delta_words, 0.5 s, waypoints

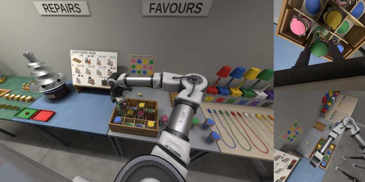R -118 509 402, 0 100 0, 60 0 -80, 49. Base. Camera 1413, 0 67 74, 100 0 0

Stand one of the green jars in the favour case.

R down 54 tipaway 0 close 10
